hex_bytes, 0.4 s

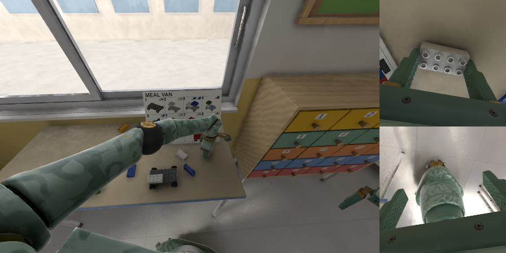R 474 413 39, -4 99 -15, 47 -12 -88, 110. L 97 593 389, 1 100 0, -41 1 -91, 62. Base. Camera 614, 0 72 70, 100 0 0

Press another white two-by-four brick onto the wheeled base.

80080080080080080000073D8ED55F80B7FDA26860800800800
